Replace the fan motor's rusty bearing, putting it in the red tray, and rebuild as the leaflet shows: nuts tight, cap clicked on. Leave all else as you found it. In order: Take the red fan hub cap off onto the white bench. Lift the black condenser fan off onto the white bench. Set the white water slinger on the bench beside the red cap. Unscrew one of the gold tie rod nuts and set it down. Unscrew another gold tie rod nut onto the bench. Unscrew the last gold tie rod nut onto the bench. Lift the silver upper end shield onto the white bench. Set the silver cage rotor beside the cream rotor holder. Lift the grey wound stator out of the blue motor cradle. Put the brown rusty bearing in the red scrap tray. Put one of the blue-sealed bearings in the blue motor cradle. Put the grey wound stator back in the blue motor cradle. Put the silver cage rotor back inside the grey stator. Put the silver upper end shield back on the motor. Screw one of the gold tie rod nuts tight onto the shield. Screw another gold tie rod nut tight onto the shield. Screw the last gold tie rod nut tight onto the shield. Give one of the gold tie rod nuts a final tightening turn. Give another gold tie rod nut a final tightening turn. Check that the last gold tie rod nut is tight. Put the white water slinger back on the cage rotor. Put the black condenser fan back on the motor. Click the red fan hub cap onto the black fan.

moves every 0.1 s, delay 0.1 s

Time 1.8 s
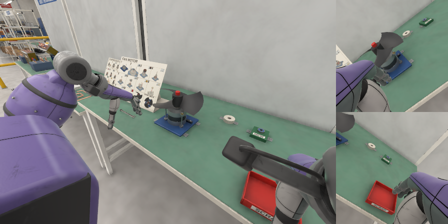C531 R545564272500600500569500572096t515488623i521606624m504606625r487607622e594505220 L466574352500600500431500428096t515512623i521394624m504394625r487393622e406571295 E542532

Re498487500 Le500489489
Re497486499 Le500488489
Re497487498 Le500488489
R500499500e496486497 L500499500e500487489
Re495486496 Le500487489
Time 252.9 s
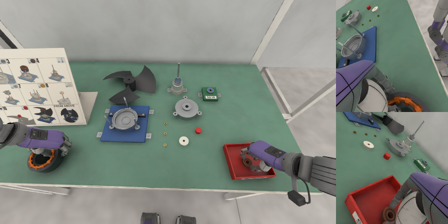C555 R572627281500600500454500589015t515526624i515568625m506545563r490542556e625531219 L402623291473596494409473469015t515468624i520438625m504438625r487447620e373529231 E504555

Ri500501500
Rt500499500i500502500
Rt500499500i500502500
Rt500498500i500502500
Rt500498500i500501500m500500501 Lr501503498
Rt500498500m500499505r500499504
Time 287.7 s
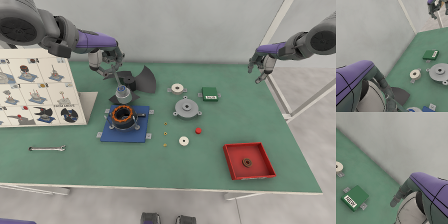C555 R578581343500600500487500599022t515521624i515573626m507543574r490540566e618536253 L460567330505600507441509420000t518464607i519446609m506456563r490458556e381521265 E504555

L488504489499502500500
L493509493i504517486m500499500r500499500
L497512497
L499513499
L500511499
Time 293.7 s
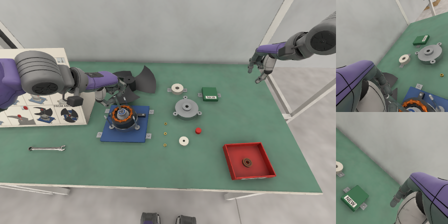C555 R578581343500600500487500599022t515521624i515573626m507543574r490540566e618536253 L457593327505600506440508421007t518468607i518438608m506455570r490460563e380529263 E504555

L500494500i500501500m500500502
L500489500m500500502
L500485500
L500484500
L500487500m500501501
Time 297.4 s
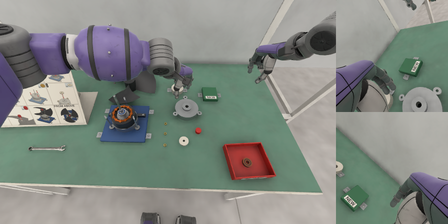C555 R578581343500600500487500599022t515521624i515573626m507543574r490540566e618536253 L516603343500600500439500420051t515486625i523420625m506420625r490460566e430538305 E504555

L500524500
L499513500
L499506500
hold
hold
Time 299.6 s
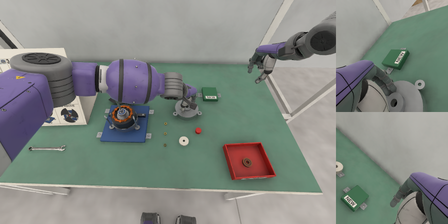C555 R578581343500600500487500599022t515521624i515573626m507543574r490540566e618536253 L523622341500600500439500421036t515479625i523428625m506427625r490460566e438549304 E504555

Lt500495499i500502500m500501500r500500499
Lt501486496i499505498m500503498r500500497
Lt502475492i499510497m500508496
Li499512497m500511496r500500497
Lt502475492i498515496m500514495r500500497
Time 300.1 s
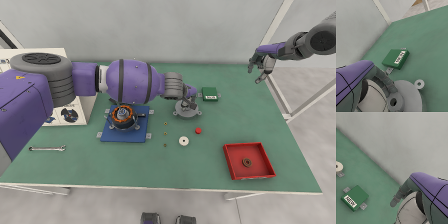C555 R578581343500600500487500599022t515521624i515573626m507543574r490540566e618536253 L523622341500600500439500420030t515475624i524430625m506429625r490460563e438549304 E504555

Lr500500497
Lr500500497
Lm499513496r500499497
hold
L500499500
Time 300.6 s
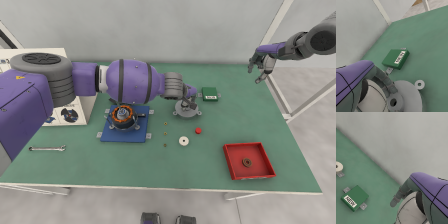C555 R578581343500600500487500599022t515521624i515573626m507543574r490540566e618536253 L523622341500600500439500420030t515475624i524430625m506430625r490459558e438549304 E504555

L500496500t503475492r500499498
L500491500
L500487500
L500483500r500499499
L500473500
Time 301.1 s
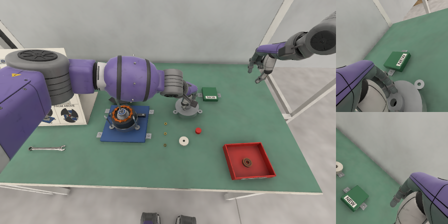C555 R578581343500600500487500599022t515521624i515573626m507543574r490540566e618536253 L523616340500600500439500421030t515475624i524430625m506430625r490458556e437547305 E504555

L500462501
L500451500e494470505
L500444500e494465505
L498441500e493464503
L494444499e490468500
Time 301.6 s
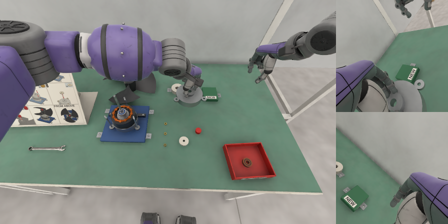C555 R578581343500600500487500599022t515521624i515573626m507543574r490540566e618536253 L522592341500600501439501420030t515475624i524430625m506430625r490457556e434532307 E504555

L482447496499501500500e480470496
L469457493e468476490
L455471490500501500500e456484483
L447485489500502500500e450492476
L443497488e448499471
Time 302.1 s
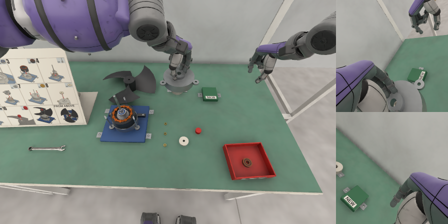C555 R578581343500600500487500599022t515521624i515573626m507543574r490540566e618536253 L505573337500600501438501422030t515475624i524430625m506430625r490457556e415522300 E504555

L443499488e451501467
L442501487499501501500e452502462
L443500487499502500500e456501458
L442500487
L444500488500501500500
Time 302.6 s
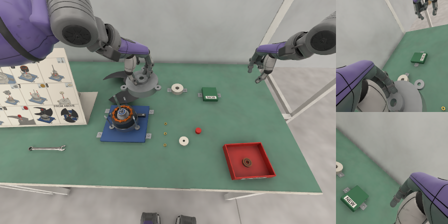C555 R578581343500600500487500599022t515521624i515573626m507543574r490540566e618536253 L472573331501600500436501423030t515475624i524430625m506430625r490457556e391523280 E504555

L450500489500501501500
L458500491
L468500493499501500500
L480500496
L490500498
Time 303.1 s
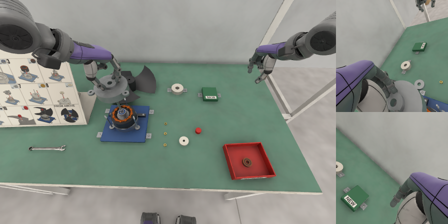C555 R578581343500600500487500599022t515521624i515573626m507543574r490540566e618536253 L455573327501600500435501424030t515475624i524430625m506430625r490457556e380524263 E504555

hold
L500499500500500501500
hold
hold
L505503498t501475492
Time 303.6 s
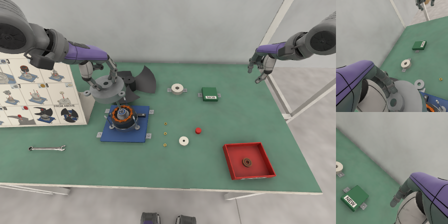C555 R578581343500600500487500599022t515521624i515573626m507543574r490540566e618536253 L454573327500600500435500424030t515475624i524430625m506430625r490457556e380524262 E504555

L509507496
L508512496
L504514498501499500500
L501516500
L500516500
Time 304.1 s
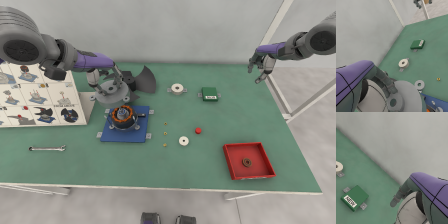C555 R578581343500600500487500599022t515521624i515573626m507543574r490540566e618536253 L457579326500600501435501424030t515475624i524431625m506430625r490457556e380526264 E504555

L500518500
L500518500
L500521500
L500525500
L500528499e502504504
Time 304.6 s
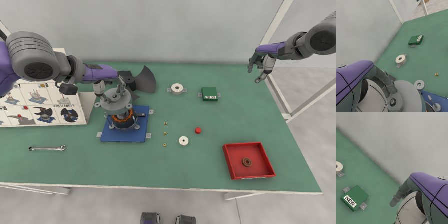C555 R578581343500600500487500599022t515521624i515573626m507543574r490540566e618536253 L457592326500600501435500424030t514475624i524431625m506430625r490457556e381529265 E504555

L500526500
L500521500
L500516499
L500508500
L500502500
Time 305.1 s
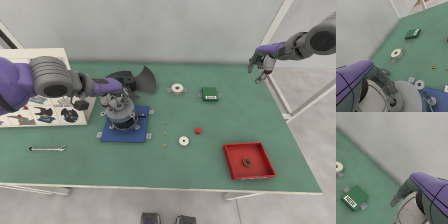C555 R578581343500600500487500599022t515521624i515573626m507543574r490540566e618536253 L457600326500600501435501424030t514475624i524431625m506430625r490457556e382531266 E504555

hold
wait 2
L500500500500498500500
L500502499
L500503499t503475492m500513495
L500504500
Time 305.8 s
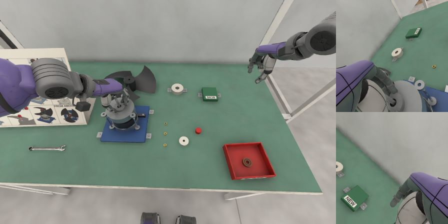C555 R578581343500600500487500599022t515521624i515573626m507543574r490540566e618536253 L457601326500600501437501423030t515475624i524431625m506430625r490457556e382532266 E504555

L500504500
L500505500
L500504500
L500504500
L500504500
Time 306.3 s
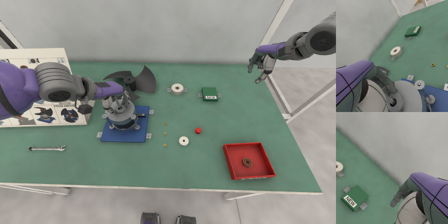C555 R578581343500600500487500599022t515521624i515573626m507543574r490540566e618536253 L457603326500600501437501423030t515475624i524431625m506430625r490457556e382532267 E504555

L500505500
L500504500
L500503500
hold
hold
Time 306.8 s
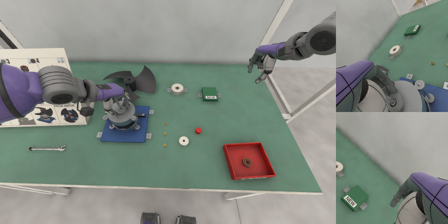C555 R578581343500600500487500599022t515521624i515573626m507543574r490540566e618536253 L457605326500600501437500423030t515475624i524431625m506430625r490457556e382533267 E504555

L500501500t502481495i499511498m500510497
Lt501493499i500504499m500503499
Lt500501500i500499500m500499500
Lt500501500i500498500m500499500
Lt500501500i499498500m500498500
Lt500502500i500498500m500498500
Lt500506500i500496500m500496500r500501502
Li500497500m500497500r500501505
Lt500506500m500499500r500502506
Lr500501506
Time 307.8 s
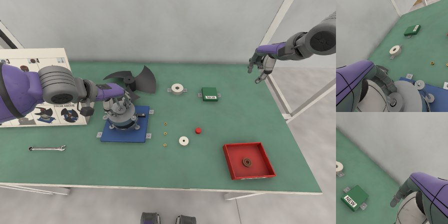C555 R578581343500600500487500599022t515521624i515573626m507543574r490540566e618536253 L457605326500600501437500423041t515481624i524425625m506424625r490459559e382533267 E504555

L500500500r500501505
L500495500i500499500
L500487500r500500502
L500476500t501499500
L500468500t500498500
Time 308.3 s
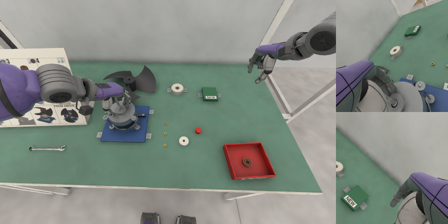C555 R578581343500600500487500599022t515521624i515573626m507543574r490540566e618536253 L457602326500600501437501423045t515484624i524424625m506425625r490460566e382532266 E504555

L500463500
L500463500
L500470500t500499500
L500480500
L500490500
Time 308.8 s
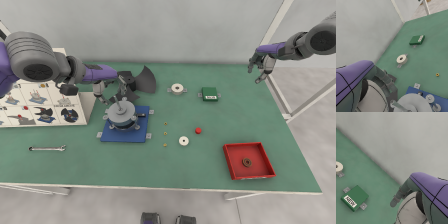C555 R578581343500600500487500599022t515521624i515573626m507543574r490540566e618536253 L457585326500600501437501423043t515482624i524424625m506425625r490460566e380527264 E504555

hold
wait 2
Lt500501500i500499500
Lt500507502i498491502m499509497
Lt500517501i495481501m499523480
Lt500524499i495478499m500529461
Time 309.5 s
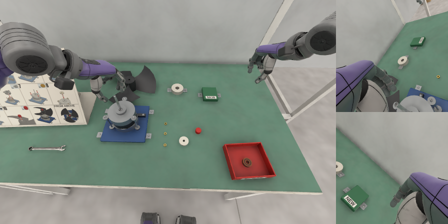C555 R578581343500600500487500599022t515521624i515573626m507543574r490540566e618536253 L457583326500600501437501423048t515487625i523418627m506431623r490460566e380527264 E504555

Lt501522497i494481496m501519457
Li496489497m501506474
Lt500506499m501501490
Lm500501497
hold
